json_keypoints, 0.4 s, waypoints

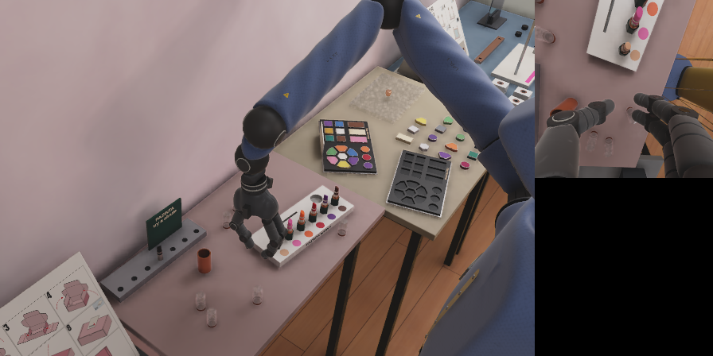R 629 -9 121, -13 2 -99, -99 -10 12, 29, tips 0 -27 177, 15 25 178, -15 25 178. Camera 105 819 1211, 39 -64 -66, -83 -56 4
{"arm": {"points": [643.8, -12.0, 240.1, 652.9, -6.6, 118.1, 604.3, -11.7, 124.2], "thumb": [0.0, -26.7, 176.7], "index": [15.2, 25.5, 178.2], "middle": [-15.2, 24.8, 177.7]}}

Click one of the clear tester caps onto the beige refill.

{"arm": {"points": [640.5, 155.1, 226.6, 658.0, 164.9, 105.7, 612.4, 146.3, 107.7], "thumb": [0.0, -26.8, 176.7], "index": [15.2, 24.7, 178.2], "middle": [-15.2, 24.4, 177.8]}}
